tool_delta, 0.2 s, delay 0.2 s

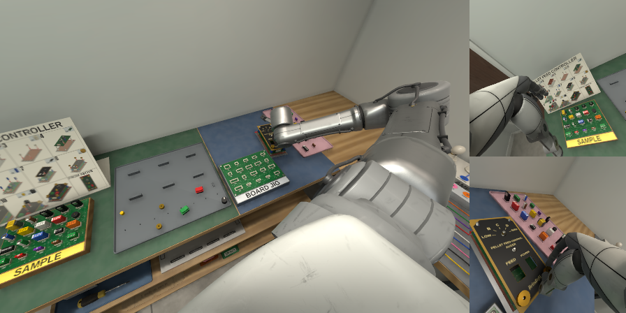R 242 582 596, 0 100 0, 77 0 64, 5, tips 17 35 122, 19 65 123, 7 48 68, -11 47 60. L -599 222 109, 0 100 0, 63 0 -77, 104, tips 9 10 133, 25 -112 135, 6 -113 135, -11 -113 131. Base. Head -39 48. Camera 640, 0 75 66, 100 0 0

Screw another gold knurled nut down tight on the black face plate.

R499500501500500500506t499494500i499506500m500500500r500499500 L500500500500500500500 B500500500 E501500
